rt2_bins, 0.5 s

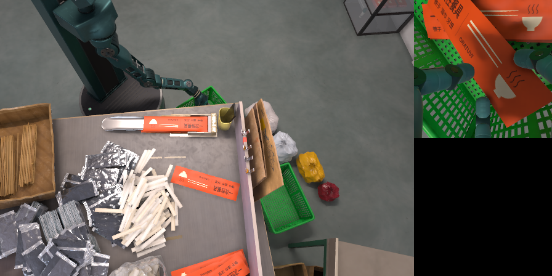R 458 302 152, 32 5 -94, -93 -15 -33, 54, tips 0 -20 147, 40 23 153, -35 20 153. Camera 961 -468 1862, -20 33 -92, 79 61 5

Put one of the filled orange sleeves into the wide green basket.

0 128 128 93 128 128 128 187 128 127 129 129 128 129 127 128 128
